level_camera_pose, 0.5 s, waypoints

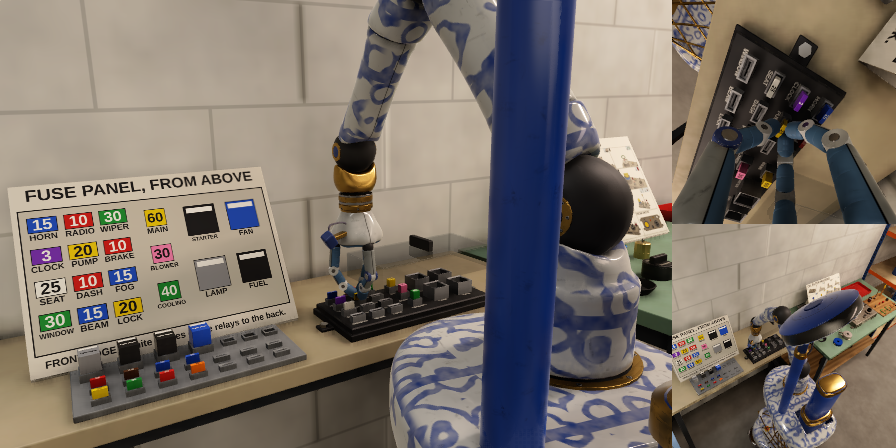R 31 326 884, 1 100 0, -47 0 88, 5, tips 0 -13 147, 7 6 145, -7 6 146. Base. Camera 376, -1 22 97, 100 3 0
R508581471501600500453500588005t500500500i500500500m500500500 B500500500

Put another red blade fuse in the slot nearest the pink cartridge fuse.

R495573460501600500453500588024t500493500i509505501m490504501
